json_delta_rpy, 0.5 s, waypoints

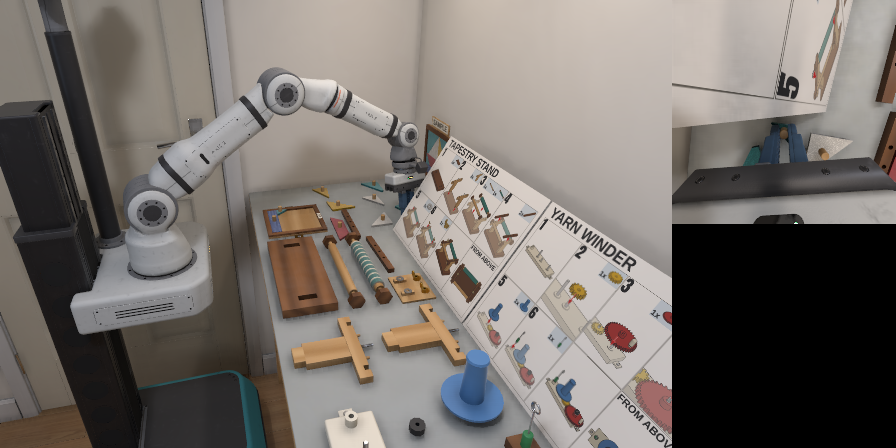R 735 49 34, 4 -19 -98, -97 -24 1, 10. Base. Camera 217 -1078 638, 23 86 -46, 96 -27 -1

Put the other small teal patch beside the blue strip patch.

{"arm": {"position": {"x": -91.1, "y": 11.8, "z": 39.6}, "rotation": {"roll": 0.4, "pitch": 0.0, "yaw": -0.1}, "grip": 0.01}, "base": {"forward": 0.2, "left": 0.0, "turn_left": 0.0}}
